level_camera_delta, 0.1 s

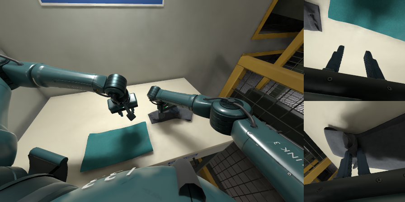R 148 460 418, 65 75 13, -76 63 13, 12. L -123 379 336, -4 95 31, -94 6 -32, 44. Base. Head 15 42. Camera 1310, 0 67 74, 100 0 0

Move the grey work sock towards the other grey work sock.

R486491503503500512519 L500500500 B500500500 E499500
